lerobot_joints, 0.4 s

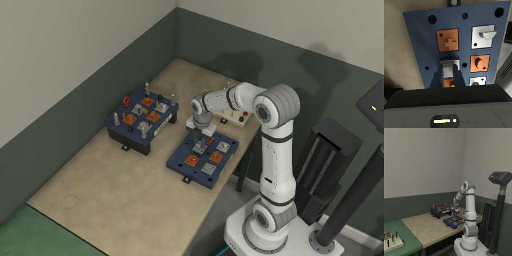R joints 92 11 123 0 47 66, 44 -406 68, 0 0 -100, -38 93 0, 21. Torso joints 422. Base. Camera 651 253 1142, -44 -51 -74, -79 61 4
{"j1.pos": 92.2, "j2.pos": 10.6, "j3.pos": 122.7, "j4.pos": -0.1, "j5.pos": 46.5, "j6.pos": 65.6, "grip.pos": 19, "t1.pos": 421.6, "forward.pos": 0.0, "left.pos": 0.0, "turn_left.pos": 0.0}

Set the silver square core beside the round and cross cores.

{"j1.pos": 92.2, "j2.pos": 11.9, "j3.pos": 123.7, "j4.pos": -0.1, "j5.pos": 44.2, "j6.pos": 65.6, "grip.pos": 0, "t1.pos": 421.6, "forward.pos": -0.1, "left.pos": 0.0, "turn_left.pos": 0.0}
